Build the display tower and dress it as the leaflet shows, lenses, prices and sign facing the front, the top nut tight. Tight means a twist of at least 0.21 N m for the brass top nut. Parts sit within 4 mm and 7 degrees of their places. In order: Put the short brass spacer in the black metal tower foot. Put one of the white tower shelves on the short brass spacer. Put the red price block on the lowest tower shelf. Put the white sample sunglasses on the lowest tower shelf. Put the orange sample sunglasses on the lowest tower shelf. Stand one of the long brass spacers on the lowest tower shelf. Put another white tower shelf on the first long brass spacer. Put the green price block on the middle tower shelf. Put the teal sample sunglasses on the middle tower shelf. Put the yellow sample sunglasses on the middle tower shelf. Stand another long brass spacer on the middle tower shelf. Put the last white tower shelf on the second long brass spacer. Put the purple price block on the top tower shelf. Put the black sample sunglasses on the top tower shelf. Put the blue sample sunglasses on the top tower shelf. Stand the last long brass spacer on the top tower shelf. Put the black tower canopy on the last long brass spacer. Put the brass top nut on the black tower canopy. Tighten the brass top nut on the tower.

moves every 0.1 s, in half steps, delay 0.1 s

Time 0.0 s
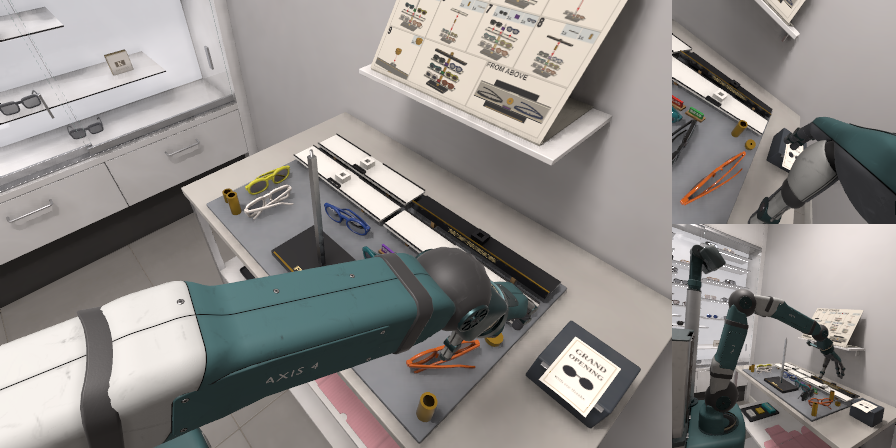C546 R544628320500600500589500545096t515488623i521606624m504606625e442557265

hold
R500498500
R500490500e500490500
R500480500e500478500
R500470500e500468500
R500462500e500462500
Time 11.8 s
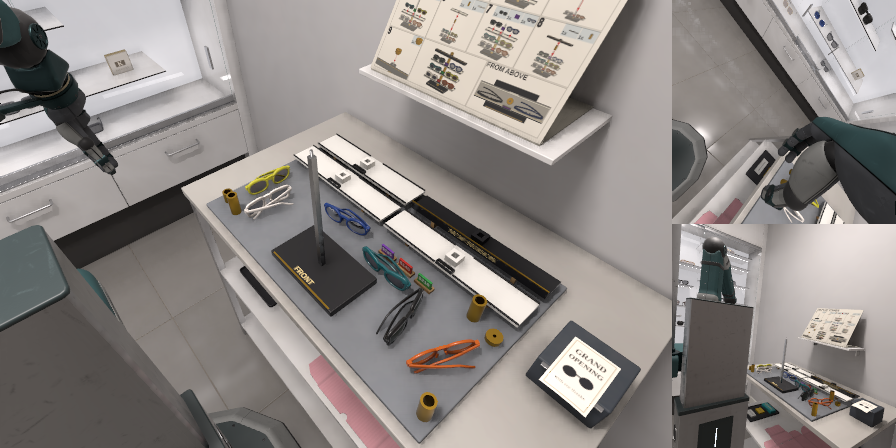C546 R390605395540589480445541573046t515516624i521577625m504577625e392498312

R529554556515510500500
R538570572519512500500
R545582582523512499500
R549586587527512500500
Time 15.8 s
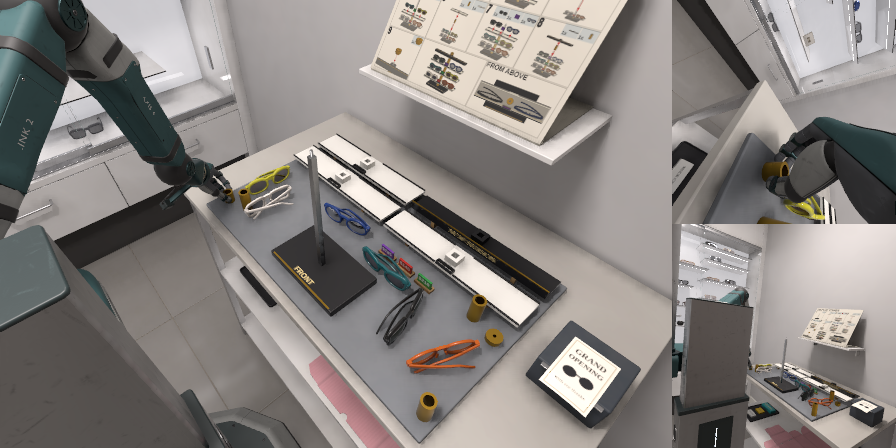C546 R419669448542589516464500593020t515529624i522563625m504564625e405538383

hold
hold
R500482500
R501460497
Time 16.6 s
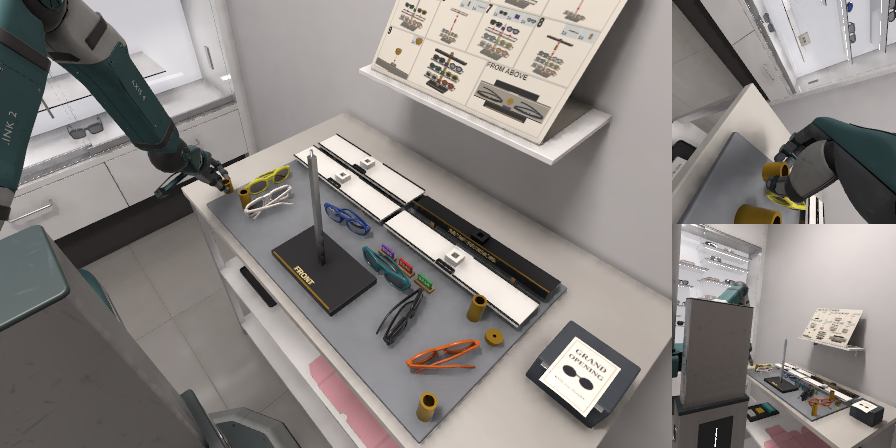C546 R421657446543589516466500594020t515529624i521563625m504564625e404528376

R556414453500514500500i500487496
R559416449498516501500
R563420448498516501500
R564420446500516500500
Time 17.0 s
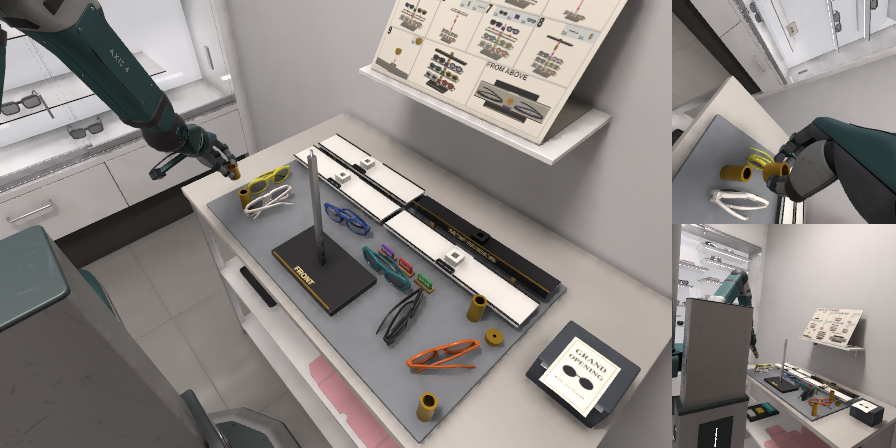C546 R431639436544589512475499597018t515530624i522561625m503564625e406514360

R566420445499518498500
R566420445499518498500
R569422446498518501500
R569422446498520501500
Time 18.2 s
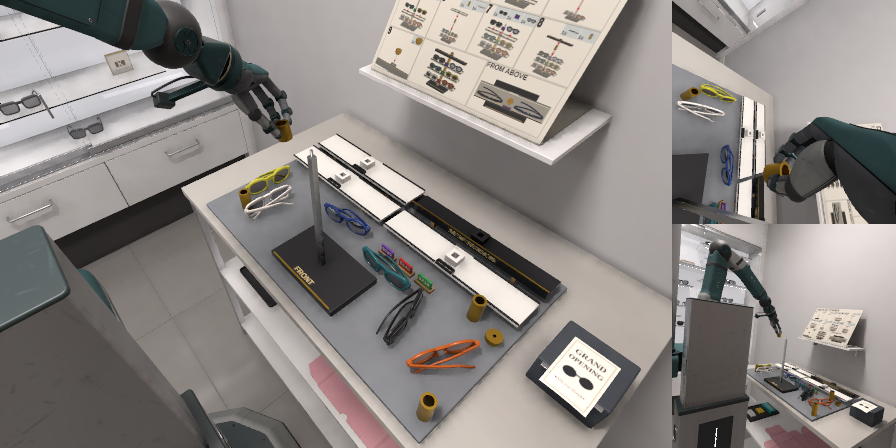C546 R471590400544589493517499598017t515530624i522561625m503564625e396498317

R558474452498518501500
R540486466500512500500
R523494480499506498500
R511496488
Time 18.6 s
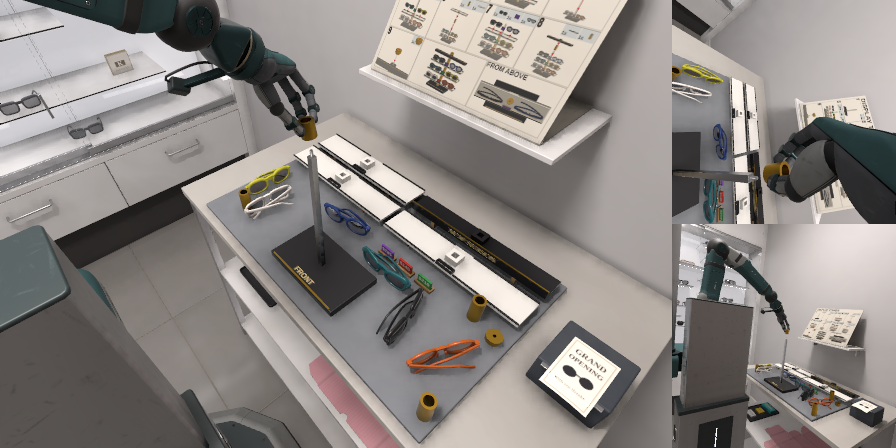C546 R482584390543590487530500596017t515530624i522561625m504565625e394498314

hold
hold
R502500499
R502500499
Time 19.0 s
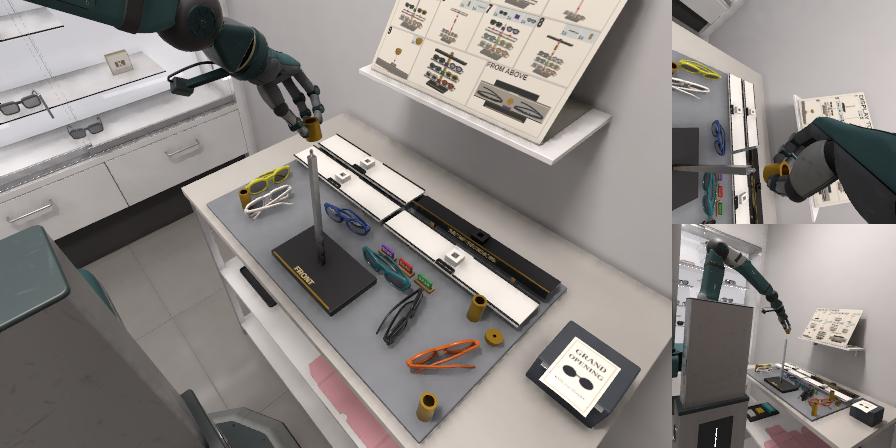C546 R483583389543589486530500595017t515530624i522561625m504565625e394498314

hold
hold
R500500500505510509500
R500500500509520516500
R503500501512524517500
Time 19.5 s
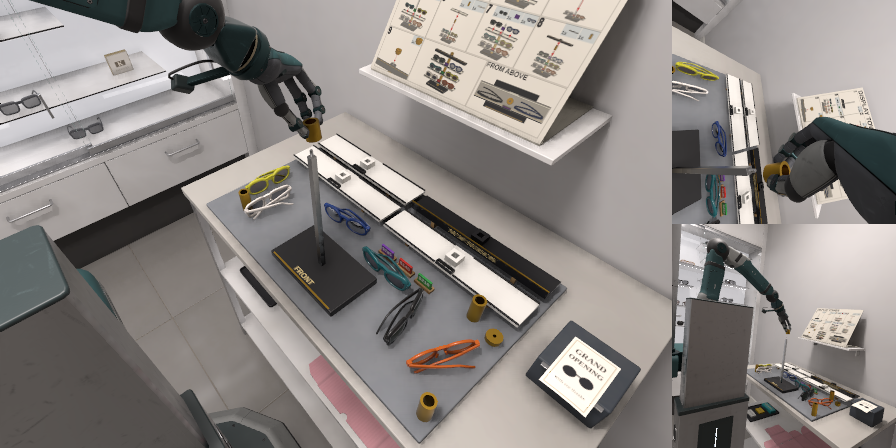C546 R483583389539591486535499594017t515530624i522561625m504565625e395498314

R503500501510522518500
R500500500506514511500
R500502500503506503500
R500500500
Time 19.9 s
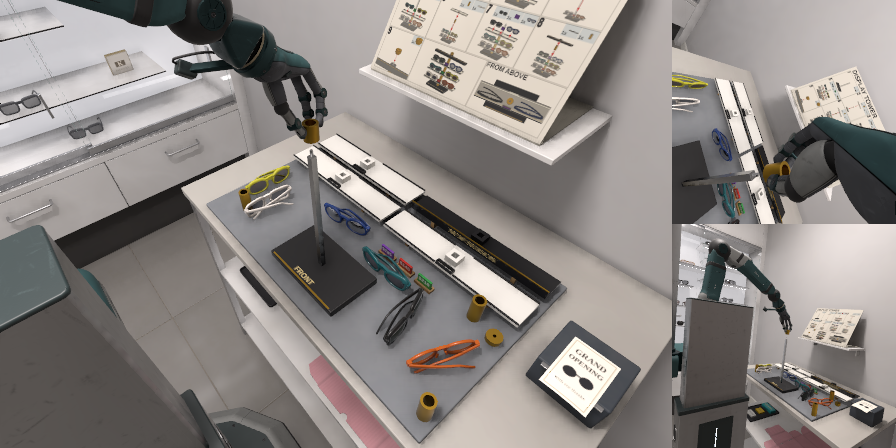C546 R483584389528595488547498588017t515530624i522561625m504565625e396498315

hold
hold
R500508500501502502500
R500516500
R500526500
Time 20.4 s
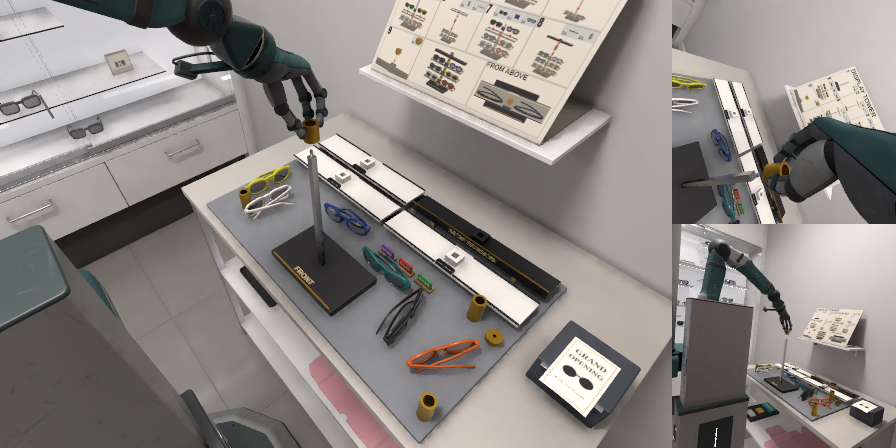C546 R483584389527595488548497588017t515530624i522561625m504565625e396498316

R500534500
R500538500
R500542500
R498548501499498498500
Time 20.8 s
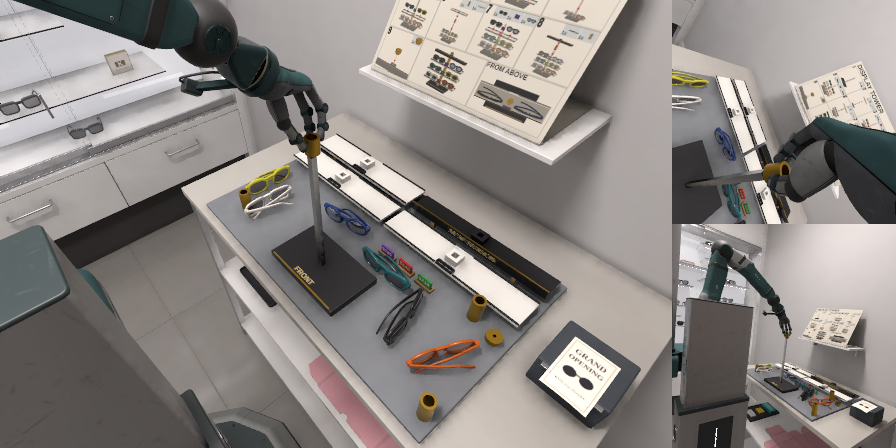C546 R483591389527596488549497587017t515530624i522561625m504565625e399498318

R498560501499496496500t503518494i498489496m501492496
R500574500498492494500
R498586501496492493500
R498590501498492494500
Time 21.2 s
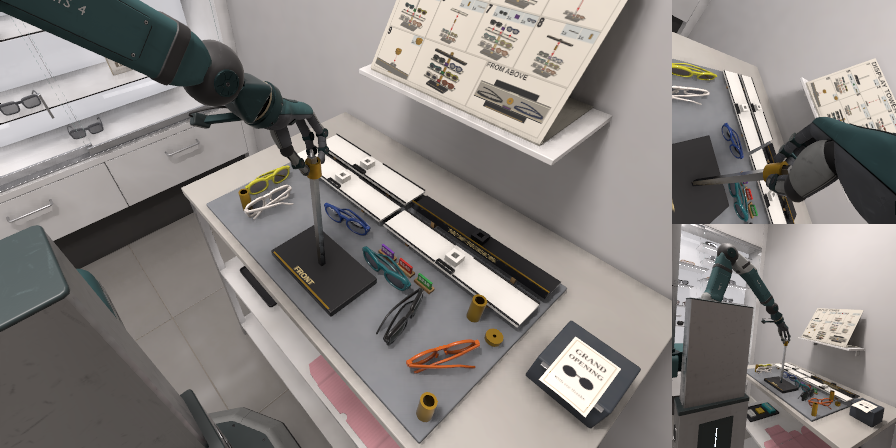C546 R482604389530595488546497589017t517530624i521561625m504564624e405500323

R500590500499494496500
R500588500t500518494m501493497
R500590500
R500590500
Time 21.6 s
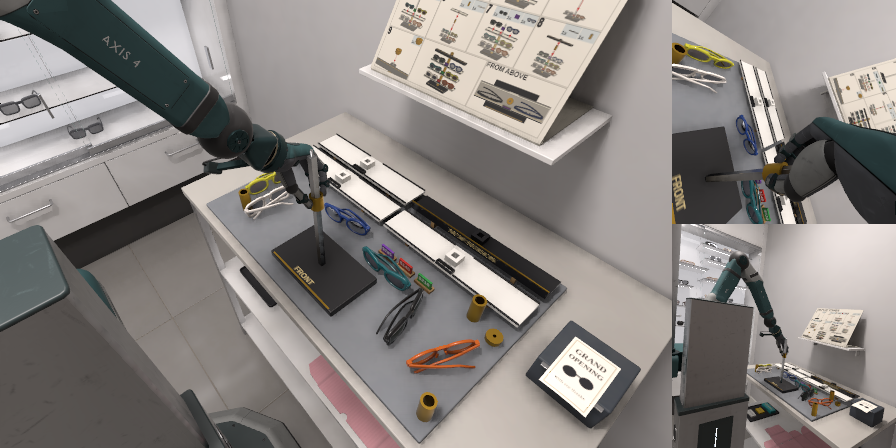C546 R482624389533594487542497591017t517530624i521561625m504564624e416504333

R500590500
R500588500
R500588500
R500588500
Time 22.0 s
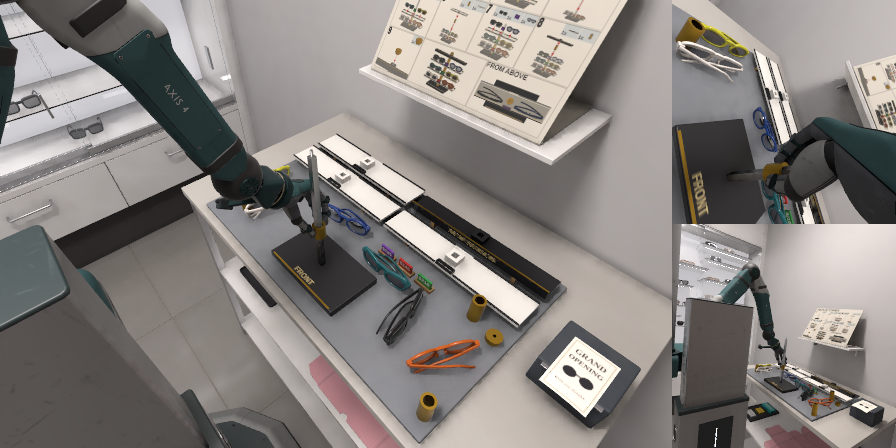C546 R482644389533594488542497591017t517530624i521561625m505564624e429513344

R500586500t499518495i500490497m500493498
R499566498
R500542500
R500524500
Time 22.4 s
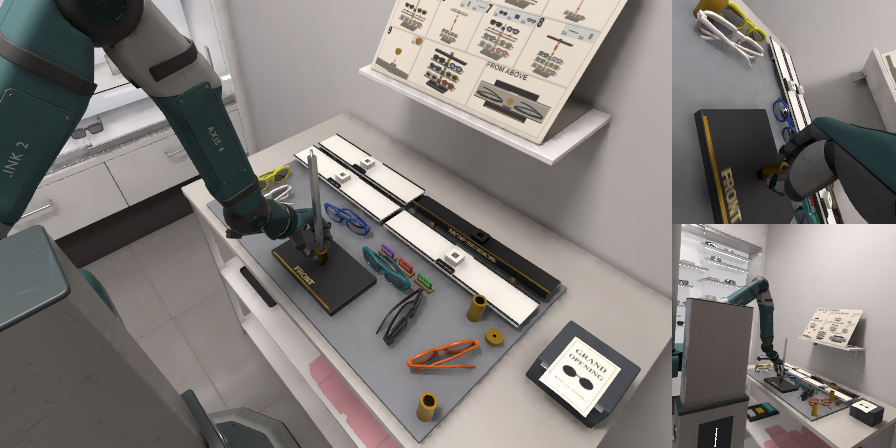C546 R482661389533594487542497591017t516530624i521561625m505564625e440526353

R500516500
hold
hold
R500502500500500500500t500514496i499492498m500494498
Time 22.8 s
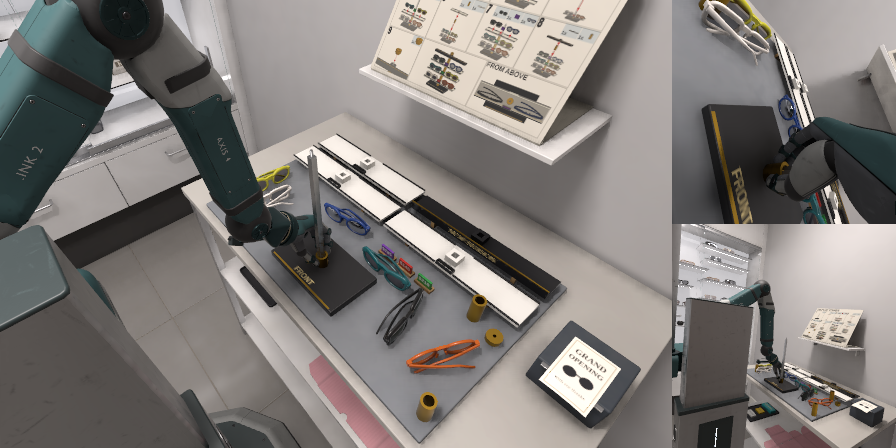C546 R482665389533594488542497591017t516530624i522561625m505564625e442529355

Rt500505499i500497499m500498499
Rt500499500i500501500m500501500
Rt500497500i500503500m500503500
Rt500495500i500505500m500505500
Rt500488500i500515500m500513500
Rt499490500m500509500
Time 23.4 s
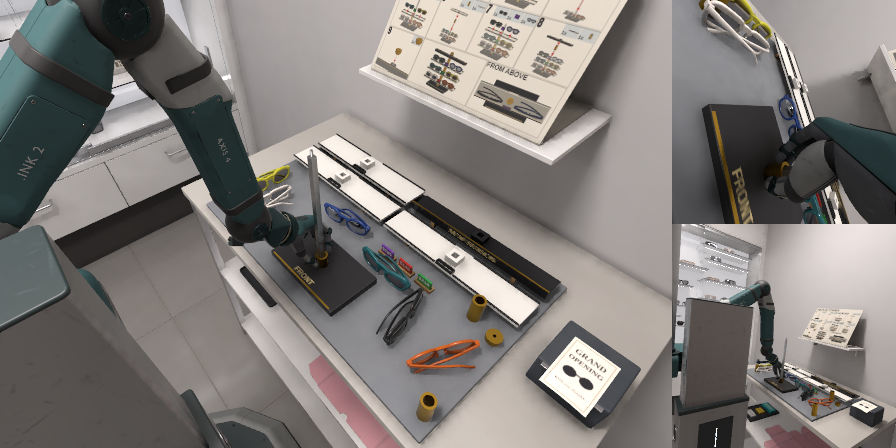C546 R482665389533594488542497591026t516526625i522565625m504569625e442529355

R500500500t499494500i499508500m500505500
hold
hold
R498498501
R483494506500496500500
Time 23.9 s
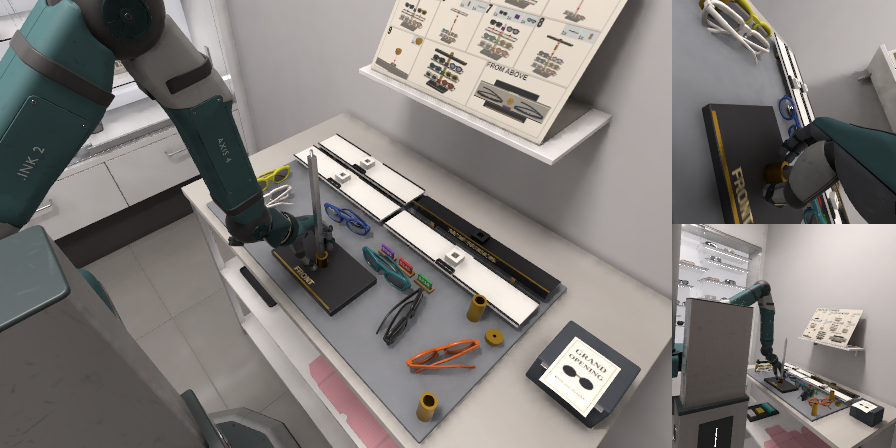C546 R482665389533594488542497591043t515518625i521576626m504576625e442529355

R466486511500492500500t500495500i500505500m500505500
R457478518500490500500t500490500i500510500m500510500
R459472530505494503500
R473472553511502509500
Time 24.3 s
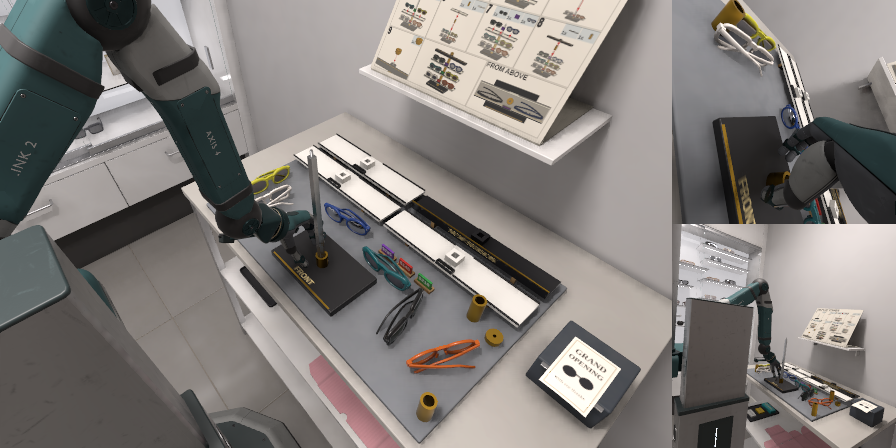C546 R477662391534594489538497593052t515514625i521580626m504581625e438526356

R492474578519512515500
R514480603528524521500
R532488618532532528500
R543494621535538531500
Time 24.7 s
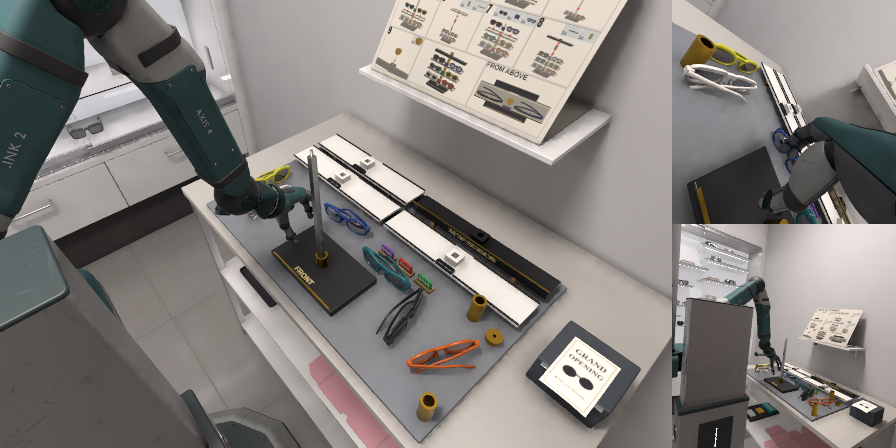C546 R475657407524597500546488588063t515508625i521585626m504586625e433525359

R547496619537538530500
R549496619537538530500
R550498616535538531500
R548500609534536529500
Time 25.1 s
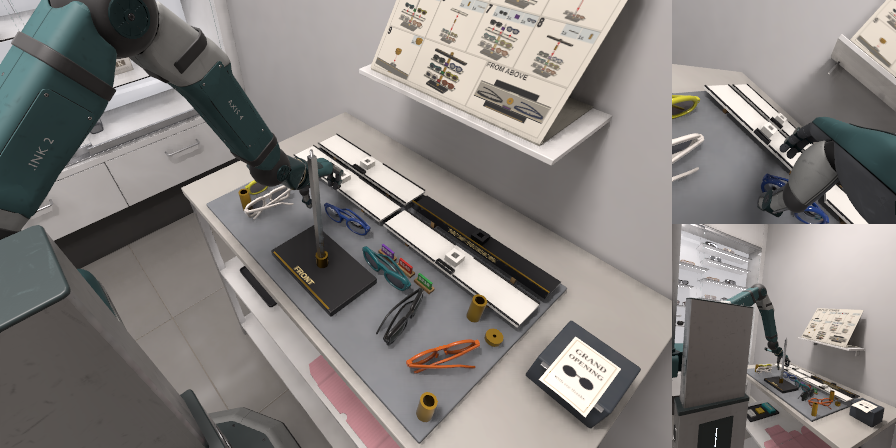C546 R484656434504598522572482567063t515508625i521586626m504586625e436534366

R543500595531530526500
R531500570523522520500
R520500542514514512500
R511500520508508506500
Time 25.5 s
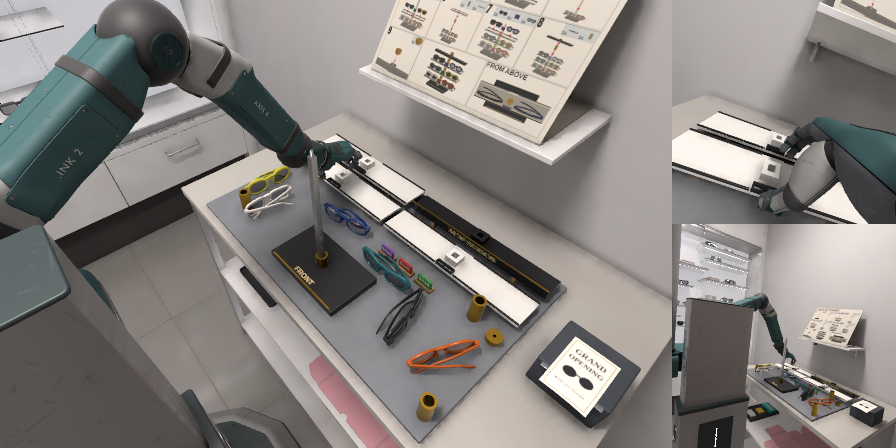C546 R493656455493591542588486546063t515508625i521586626m504586625e439545372

R505500509
hold
R500502500502500499500
hold
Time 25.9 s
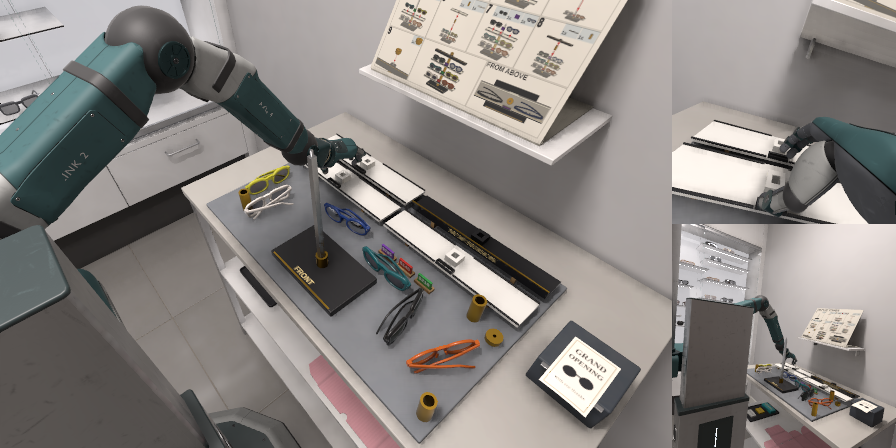C546 R494655458492589545590487542063t515508625i521586626m504586625e439547373

hold
R500508500
R499520498503502501500
R500528500
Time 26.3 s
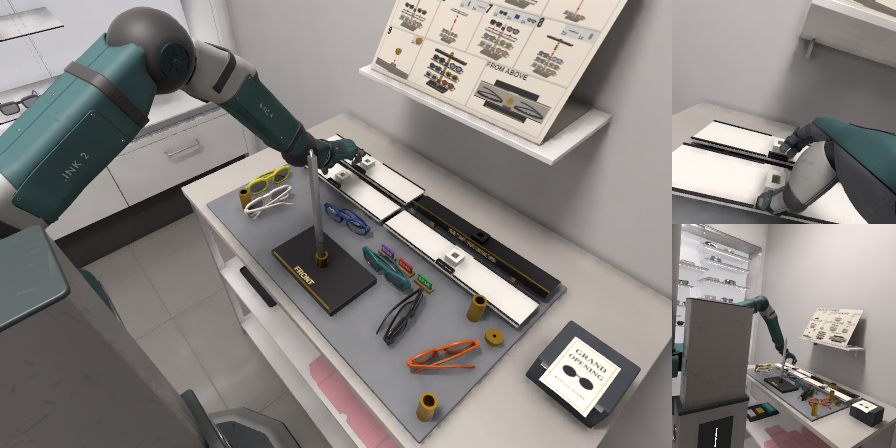C546 R494656458492588546590486542063t515508625i521586626m504586625e439548374

R500532500
R500530500
R500526500
R500518500
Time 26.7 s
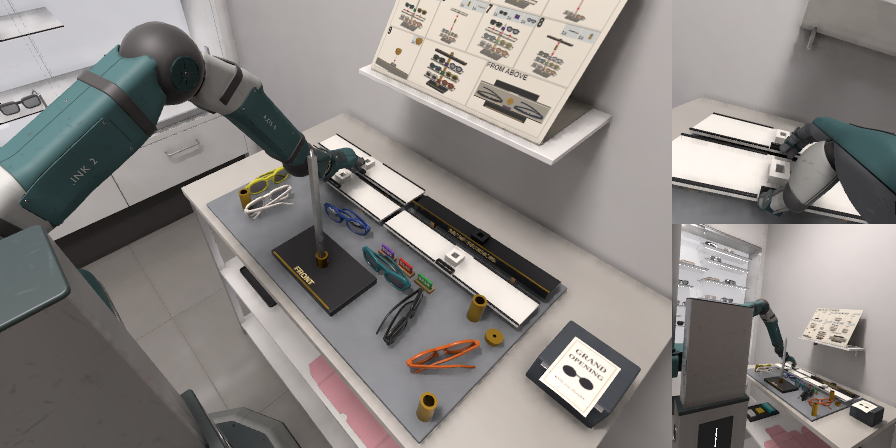C546 R494663458492588547590486541063t515508625i521586626m504586625e440553375

R500512500
hold
hold
Rt500505500i500495500m500495500
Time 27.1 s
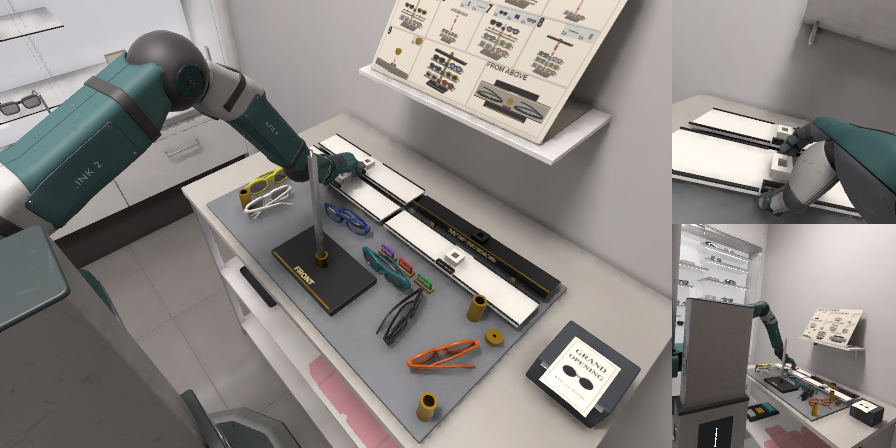C546 R494665458492588547590486541063t515508625i521586626m505586625e441555376

hold
Rt500505500
Rt500499500i500495500m499495500
Ri500495500m499495500
Ri500495500
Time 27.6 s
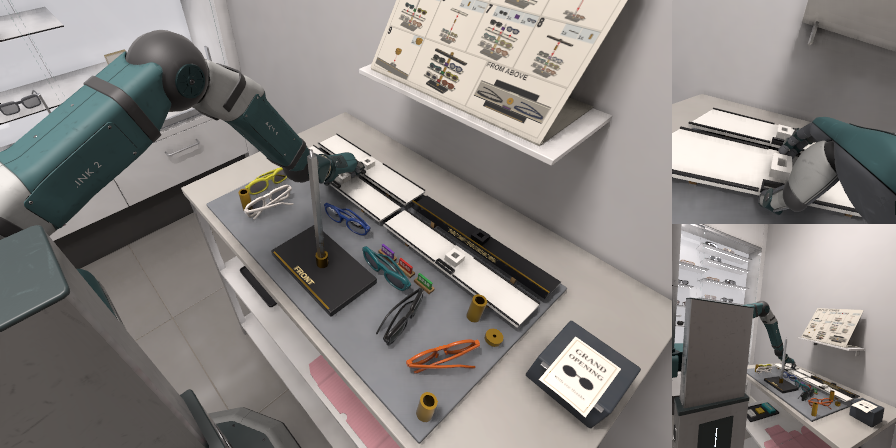C546 R494665458492588547590486541056t515510625i521580626m505583625e441555376

Ri500495500m500495500
Ri500499500m500495500
Rm500495500
Ri500499500m499500500
Rt501509500i500493499m500498500
Rt501516499i500489498m500495499
Rt501521497i500486497m500493498
hold
Rt501521497i499485497m500491499
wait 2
R500484500t502520498
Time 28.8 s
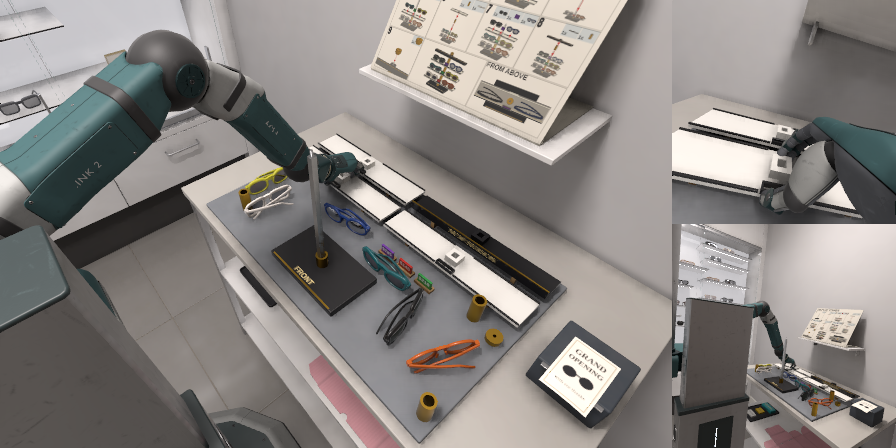C546 R494665458492588547590486541050t514511624i521574625m505578625e441555376

R497464499
R496442495
R491428490
R484416482t502522497i500487497m500494498
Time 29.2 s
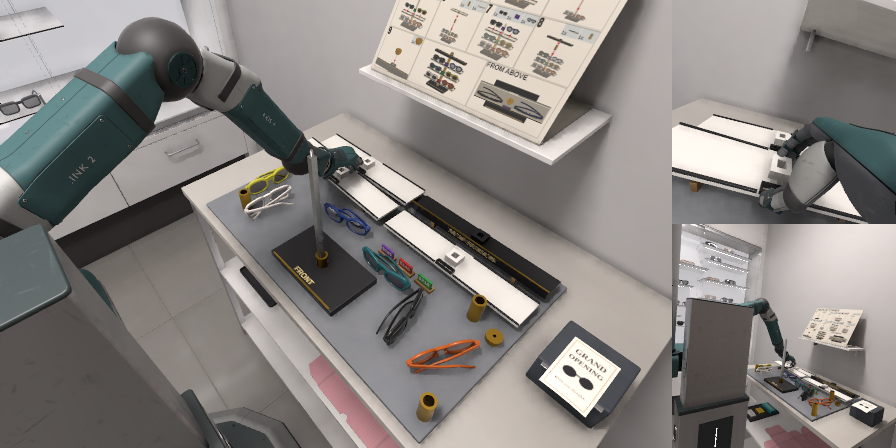C546 R494659457492588547590486541050t515510625i521573625m504577625e440549374

R477408474
R473404467
R470404466
R467406464498498501500
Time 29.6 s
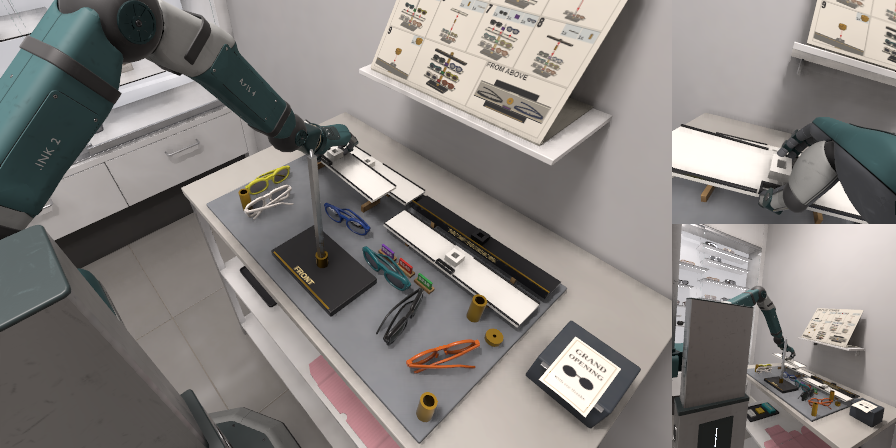C546 R489640452492588547590486541050t515510625i521573625m504577625e434533367

R467408462
R467410462
R464410461500498500500
R464410461
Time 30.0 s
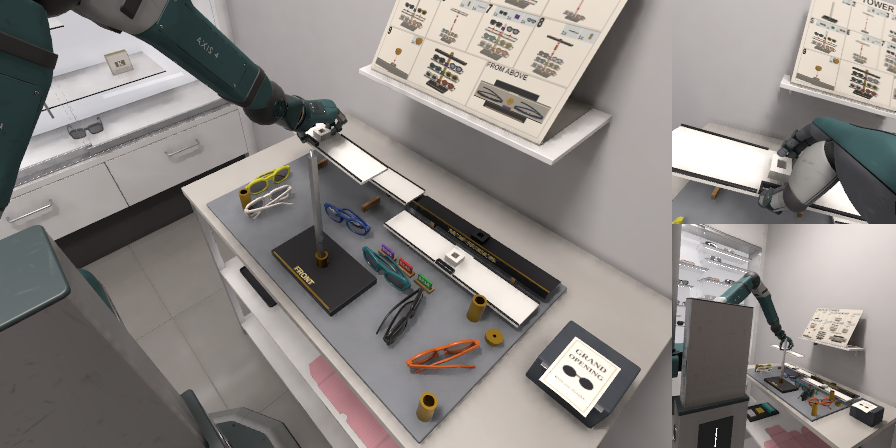C546 R483620444492588547590486541050t515510625i521573625m504577625e425517355

R464410459
R461412458
R460414454498498501500
R456420449
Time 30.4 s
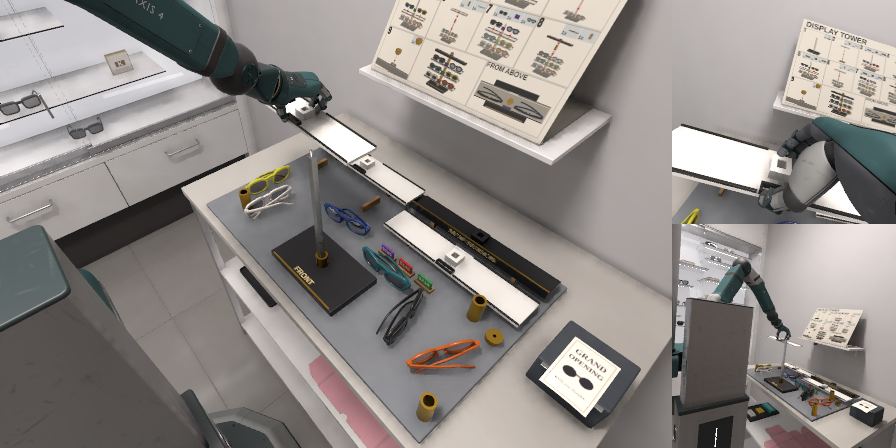C546 R475601435492588547590486542050t515510625i521573625m504577625e413506340

R451428446
R447448439500498500500t500522497
R444468438
R454484450
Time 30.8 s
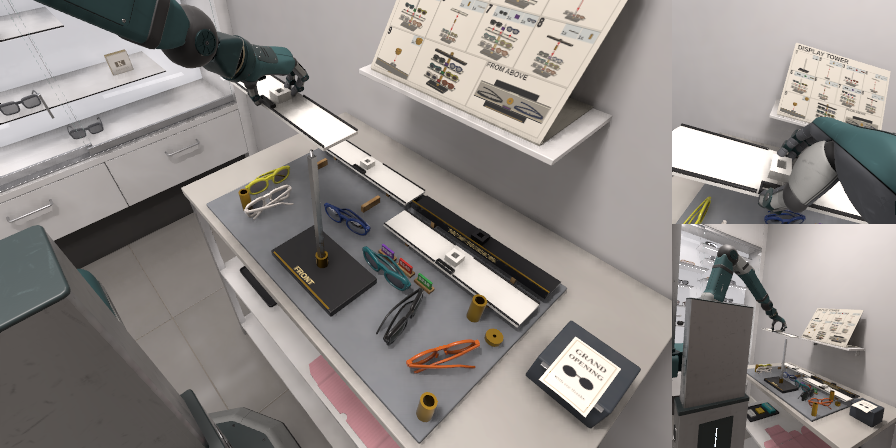C546 R465587423492588547589486543050t515510625i521573625m504577625e401499324

R470494466
R484498484
hold
hold
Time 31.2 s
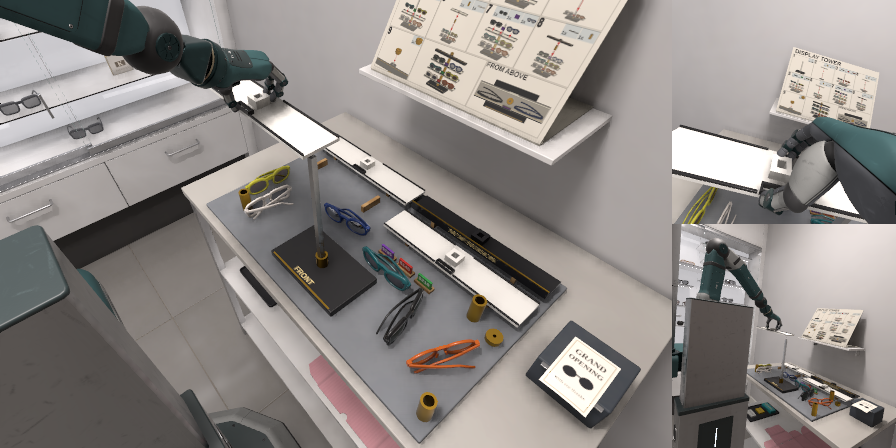C546 R458585415491588547589486543050t515510624i521573625m504577625e394498315

R500500500500500500500
hold
R500498500 B499500500
B491500500
B477500500
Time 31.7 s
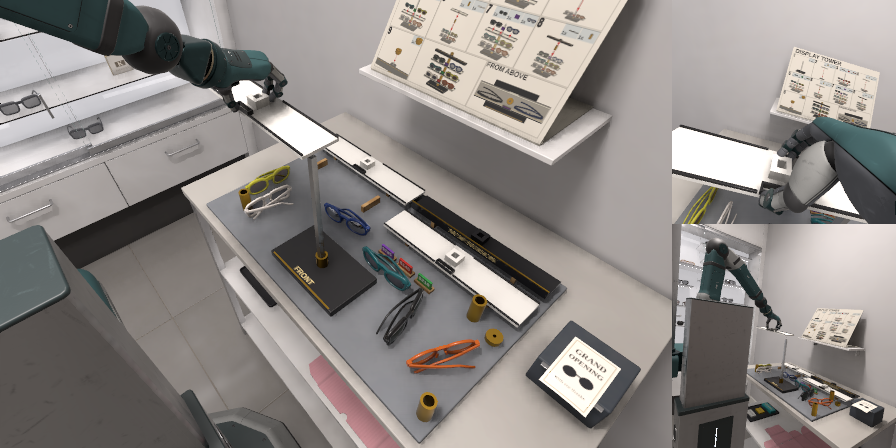C546 R458585415491588546589486543050t515510624i521573625m504577625e394498315

B462500500
B451500500
B446500500
B448500500
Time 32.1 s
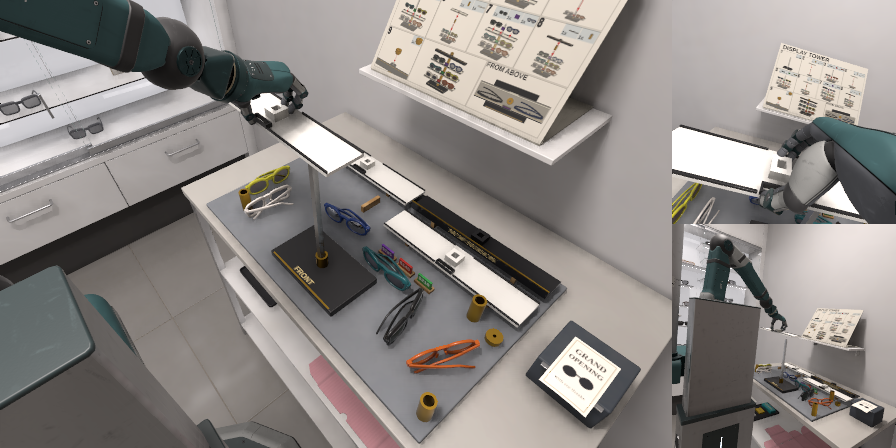C546 R469585401491588547589486543050t515510624i521573625m504577625e403498303

B456500500
B468500500
B484500500
hold
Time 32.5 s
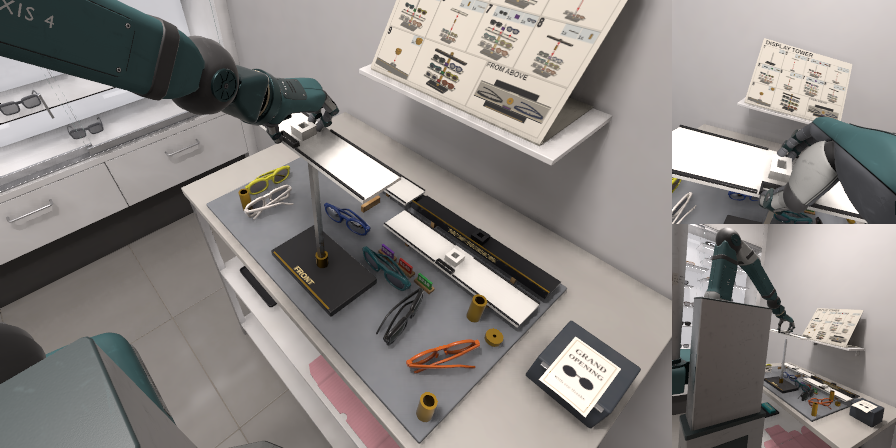C546 R480585388491588547589486543050t514510624i521573625m504577625e416498289

hold
hold
hold
hold
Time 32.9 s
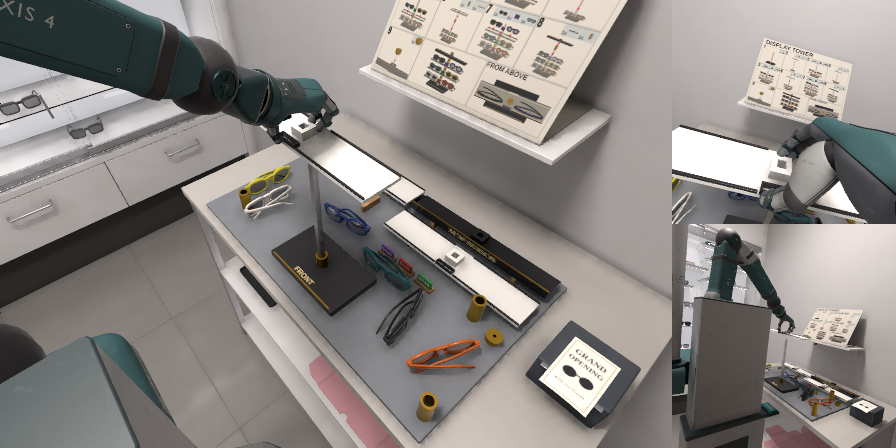C546 R480585389491588547589486543050t514510624i521573625m504577625e416498288

hold
hold
hold
hold
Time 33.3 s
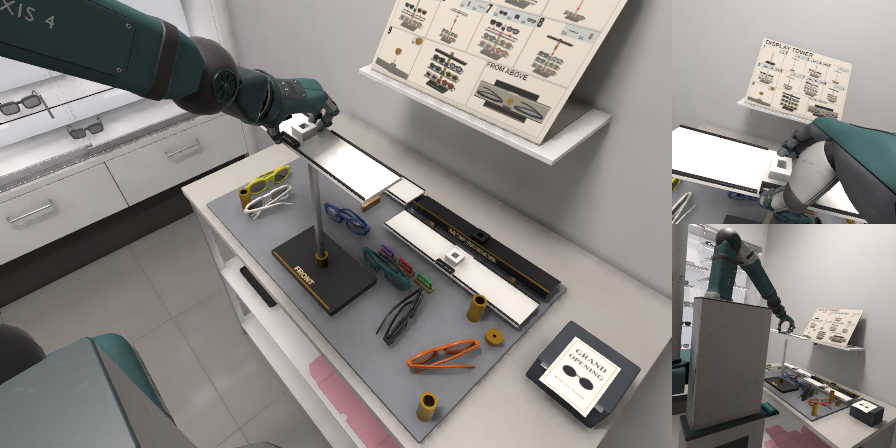C546 R480585389491588547589486543050t514510624i521573625m504577625e416498288

R503502497
R509506495497500499500
R510508493496500499500
R510510493496500499500
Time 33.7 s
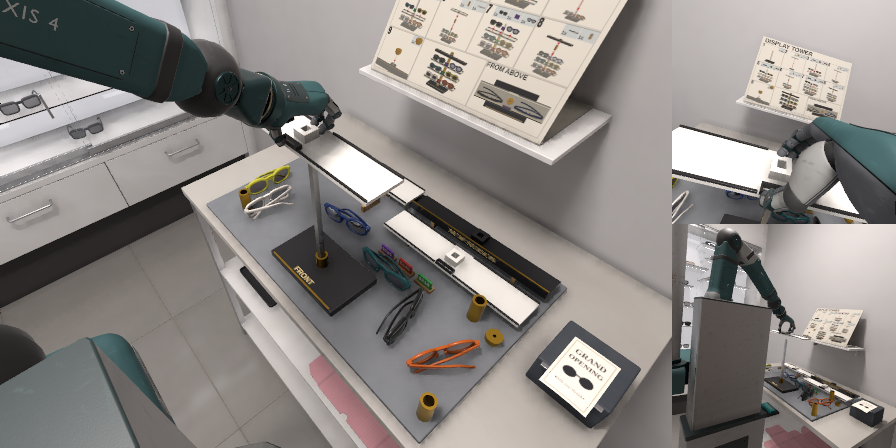C546 R481586388491589545589486543050t514510624i521573625m504577625e417498289

R505516496
R502526499
R500528500t502522497
R500524500
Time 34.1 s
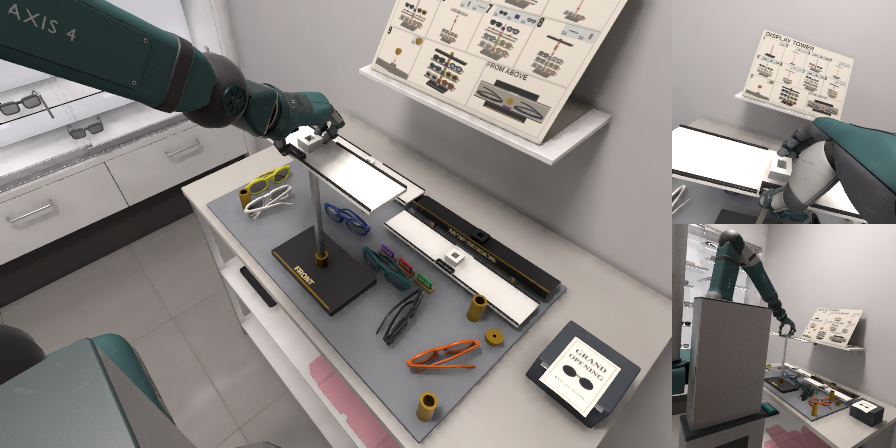C546 R482591387492589544589487544050t514510624i521573625m504577625e418498291

R499522498
R499522498
hold
R500504500
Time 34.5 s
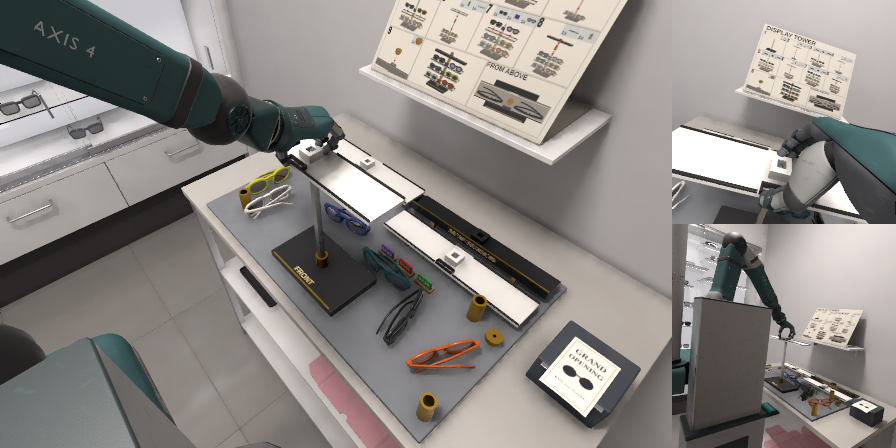C546 R482596387492589544589487544050t515510624i521573625m504577625e420499294

hold
hold
R500524500
R500554500
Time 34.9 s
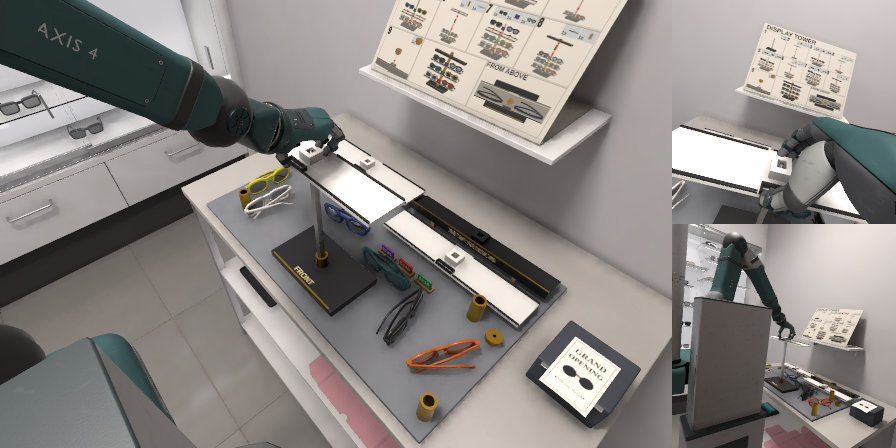C546 R482596387492589544589487544050t515510624i521573625m504577625e421499294

R501576502
R500588500
R500592500
R500594500
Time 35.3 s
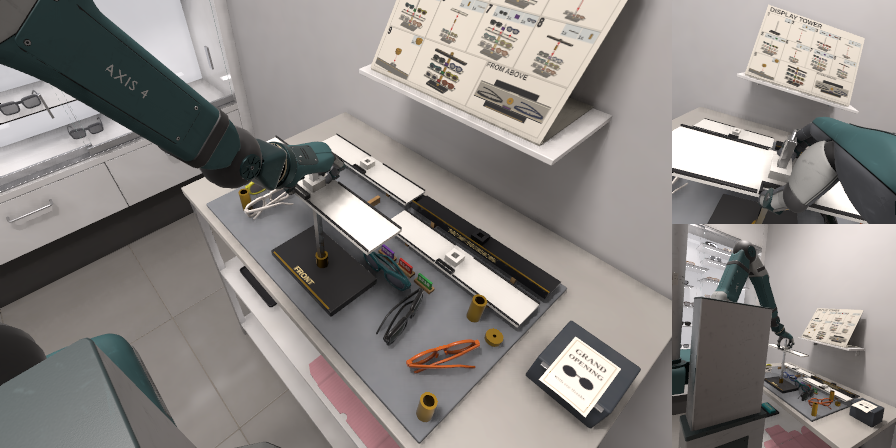C546 R482613387492589544589487544050t515510624i521573625m504577625e428501304

R499592498
R500592500
R500592500
R500592500
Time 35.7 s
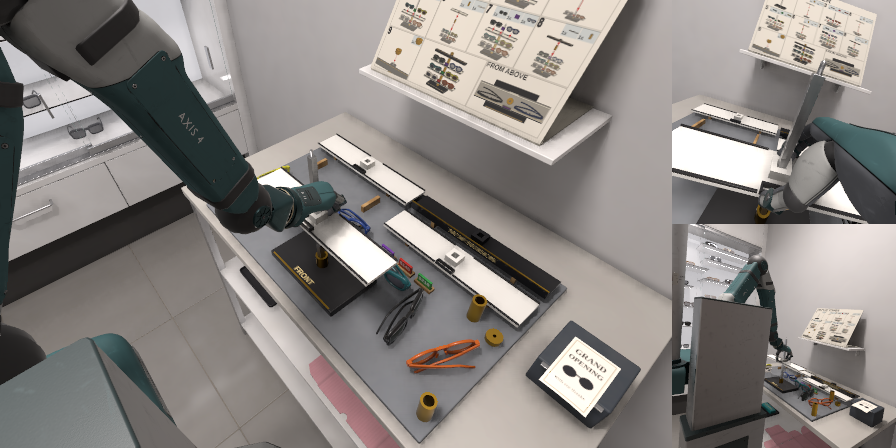C546 R482634387492589544589487544050t515510624i521573625m504577625e440509319

R500592500
R499588498
R499566498
R500542500
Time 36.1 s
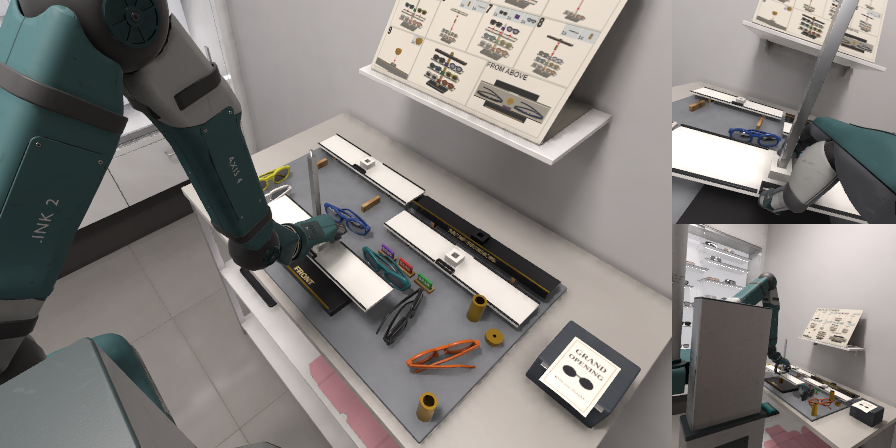C546 R482653387491589544589487544050t515510624i521573625m504577625e451523334

R500522500
R499514498
R500508500
R500502500
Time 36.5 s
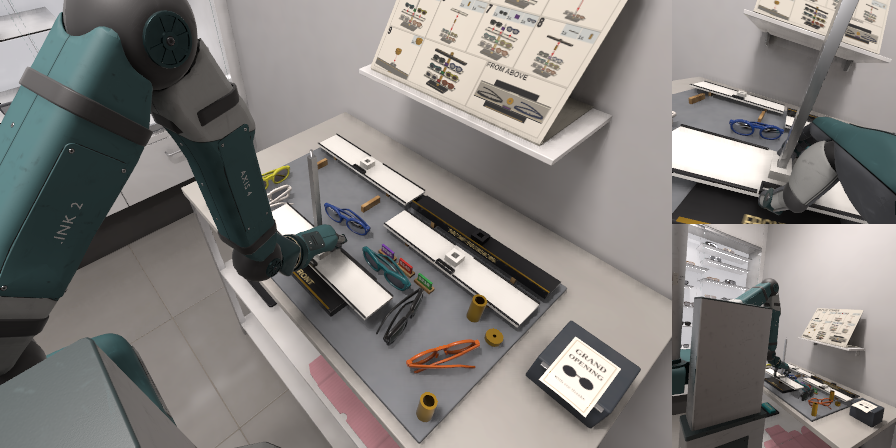C546 R482658387492589544589487544050t515510624i521573625m504577625e454529338

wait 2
Rt501511499i500493499m500497500
Rt500501500i500500501m500500501
Rt500498500i500502500m500502500
Rt500496500i500504500m500504500
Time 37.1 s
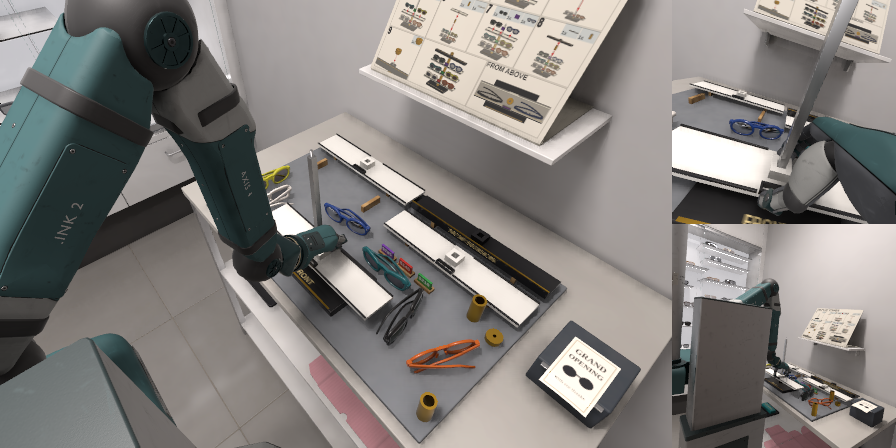C546 R482658387492589544589487544052t515509624i521575626m504577625e454529338

Rt500495500i500511500m500508500
Ri500511500m500508500
Rt500501500i500507500
Rt500503500m500501500
